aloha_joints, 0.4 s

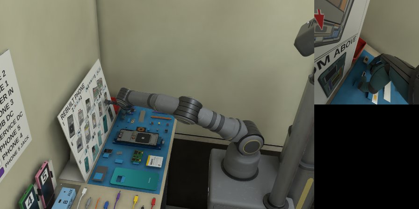R joints -16 57 -51 70 7 52 84, 587 -217 4, 17 -1 -98, -12 -99 -1, 12, tips 14 22 90, 14 57 91, 6 36 63. Torso joints 420. Base. Camera 265 979 928, 12 -81 -57, -99 -16 3
[-0.286, 1.003, -0.889, 1.218, 0.122, 0.900, 1.474, 0.14, 0.014, 0.022, 0.090, 0.014, 0.057, 0.091, 0.006, 0.036, 0.063, 0.420, 0.000, 0.000, 0.000]

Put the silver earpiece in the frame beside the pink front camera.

[-0.284, 1.010, -0.886, 1.223, 0.125, 0.888, 1.478, 0.14, 0.014, 0.023, 0.090, 0.014, 0.056, 0.091, 0.006, 0.037, 0.062, 0.420, 0.000, 0.000, 0.000]
